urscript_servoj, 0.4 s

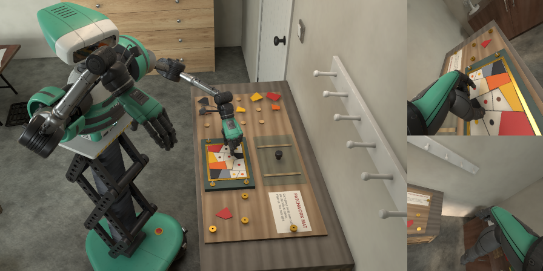R joints 124 44 -71 66 -99 104 -160, 508 -305 640, 0 0 -100, 100 0 0, 96, tips 15 -12 123, 21 106 124, 4 106 125, -13 107 122, -28 104 102. L joints 10 53 -18 105 66 -60 -23, 450 262 87, 0 0 -100, -74 67 1, 35, tips 15 -12 124, 15 -82 125, 6 -44 75, -10 -40 66, -21 -39 59. Torso joints 389. Base. Camera 1012 -924 1319, -38 65 -66, 88 47 -4
servoj([2.1715, 0.7653, -1.2398, 1.1456, -1.7344, 1.8171, -2.7893]) # right
rq_move(0) # right
set_thumb([0.015, -0.012, 0.123]) # right
set_index([0.021, 0.106, 0.124]) # right
set_middle([0.004, 0.106, 0.125]) # right
set_ring([-0.013, 0.107, 0.122]) # right
set_little([-0.028, 0.104, 0.102]) # right
servoj([0.1750, 0.9182, -0.3074, 1.8350, 1.1587, -1.0457, -0.3988]) # left
rq_move(162) # left
set_thumb([0.015, -0.012, 0.124]) # left
set_index([0.015, -0.082, 0.125]) # left
set_middle([0.006, -0.044, 0.075]) # left
set_ring([-0.010, -0.040, 0.066]) # left
set_little([-0.021, -0.039, 0.059]) # left
set_torso([0.389])
set_base([0.000, 0.000, 0.0000])

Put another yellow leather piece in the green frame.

servoj([2.1709, 0.7661, -1.2400, 1.1474, -1.7349, 1.8165, -2.7888]) # right
servoj([-0.3016, 1.1059, 0.1046, 1.8901, 1.1852, -0.8729, -0.1934]) # left
rq_move(169) # left
set_thumb([0.016, -0.014, 0.124]) # left
set_index([0.015, -0.077, 0.125]) # left
set_middle([0.006, -0.044, 0.073]) # left
set_ring([-0.010, -0.040, 0.067]) # left
set_little([-0.021, -0.039, 0.060]) # left
set_base([0.000, 0.000, -0.0004])
